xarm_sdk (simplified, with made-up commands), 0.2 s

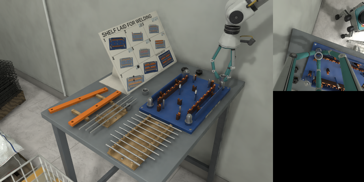R 52 -706 80, 1 0 -100, 79 61 1, 26, tips 0 -19 202, 17 10 202, -16 10 202. Base. Camera 468 233 640, -3 -84 -55, -100 5 -3
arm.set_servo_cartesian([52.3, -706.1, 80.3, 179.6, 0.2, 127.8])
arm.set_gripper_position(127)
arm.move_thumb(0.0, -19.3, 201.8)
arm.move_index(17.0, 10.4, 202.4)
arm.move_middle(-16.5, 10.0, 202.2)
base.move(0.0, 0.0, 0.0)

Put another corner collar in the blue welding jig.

arm.set_servo_cartesian([50.9, -706.3, 69.1, 180.3, 0.0, 127.9])
arm.set_gripper_position(55)
arm.move_thumb(0.0, -13.7, 200.6)
arm.move_index(10.6, 6.2, 200.7)
arm.move_middle(-10.1, 5.9, 200.5)
base.move(0.0, -0.1, 0.0)
